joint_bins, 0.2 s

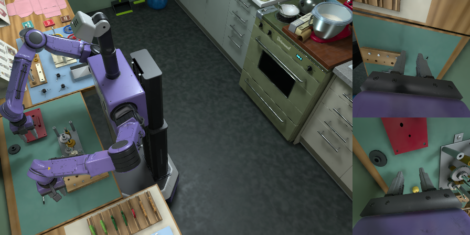R joints 123 17 50 92 -34 -72 -12, 508 -53 95, -1 6 -100, -100 5 1, 42. L joints 160 53 15 116 -38 -81 -35, 441 330 141, 0 0 -100, 100 0 0, 30. Torso joints 737. Base. Camera 229 988 1309, -28 -54 -79, -90 44 1

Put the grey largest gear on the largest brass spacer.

108 120 128 87 132 114 105 114 129 128 128 128 128 128 128 82 128 128 128 128
